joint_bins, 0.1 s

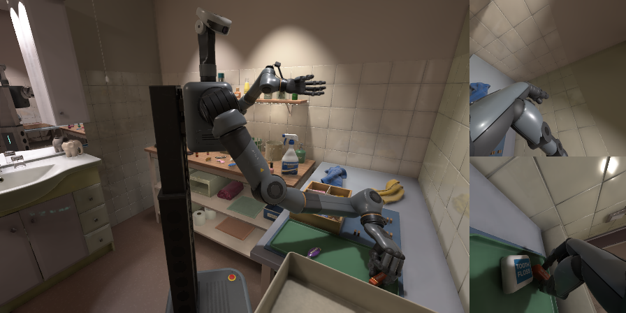R joints 23 18 -11 56 -30 -102 83, 501 -470 35, -43 -29 -86, 12 -96 26, 8, tips 17 29 124, 25 63 125, 6 44 75, -13 40 67. L joints 39 62 -10 137 -147 64 -21, 532 66 567, 59 -79 14, -79 -54 30, 96, tips 17 13 122, 29 -106 123, 6 -107 125, -18 -107 121. Torso joints 764. Base. Camera 32 -875 552, 13 94 -32, 99 -14 -1

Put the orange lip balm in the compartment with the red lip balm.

128 128 128 128 128 128 128 7 128 127 128 128 128 128 128 128 128 128 128 128 128 128 128 128 128 128 128 255 128 128 128 128 128 128 128 128 128 128 128 128 128 128 128 128
